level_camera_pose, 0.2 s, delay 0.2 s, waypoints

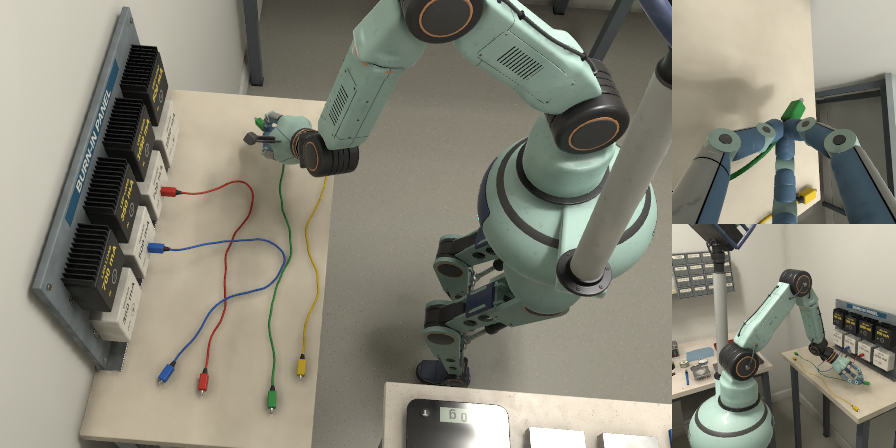R -90 1085 841, -46 61 64, 52 -40 75, 0, tips 0 -8 146, 6 3 146, -7 5 148. Base. Camera 1147, 3 86 50, 100 -4 0
R477771460454561564552460575000t500500500i500500500m500500500 B500500500

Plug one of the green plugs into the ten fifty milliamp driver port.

R471767457436558550530459586000t500506497i493497496m510493494
